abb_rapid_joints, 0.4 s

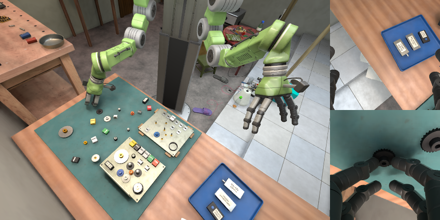R joints -2 -24 68 62 15 -112 3, 516 -276 875, 23 -36 -90, 84 54 0, 15, tips 18 -15 147, 18 16 147, -18 13 147, -18 -13 147. L joints 31 -17 82 75 41 -124 135, 508 469 1121, 53 36 -77, 56 -83 0, 126, tips 18 74 147, 18 -74 147, -18 -74 147, -18 74 147. Torso joints 719. Base. Camera 886 219 1518, -58 -16 -80, -35 93 8
T_ROB_R: MoveAbsJ [-1.6,-24.4,68.0,61.9,15.2,-111.9,2.5], vmax, fine, tool0;
T_ROB_R: g_MoveTo 15.1;
T_ROB_R: Set_thumb [18.1,-14.9,146.6];
T_ROB_R: Set_index [18.4,16.2,146.7];
T_ROB_R: Set_middle [-18.4,13.1,146.9];
T_ROB_R: Set_ring [-18.4,-13.4,146.6];
T_ROB_L: MoveAbsJ [31.5,-16.9,81.6,74.9,41.2,-123.7,135.0], vmax, fine, tool0;
T_ROB_L: g_MoveTo 126.1;
T_ROB_L: Set_thumb [18.4,74.0,146.6];
T_ROB_L: Set_index [18.4,-74.1,146.5];
T_ROB_L: Set_middle [-18.4,-74.1,146.5];
T_ROB_L: Set_ring [-18.4,74.1,146.5];
Set_torso [719.4];
Set_base [0.0,0.0,0.0];

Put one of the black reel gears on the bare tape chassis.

T_ROB_R: MoveAbsJ [-1.5,-24.3,67.9,61.9,15.1,-111.8,2.4], vmax, fine, tool0;
T_ROB_R: g_MoveTo 0.0;
T_ROB_R: Set_thumb [18.1,-0.4,140.2];
T_ROB_R: Set_index [18.4,-5.4,136.8];
T_ROB_R: Set_middle [-18.4,-8.2,136.6];
T_ROB_R: Set_ring [-18.4,6.9,136.3];
Set_base [0.2,0.1,0.0];
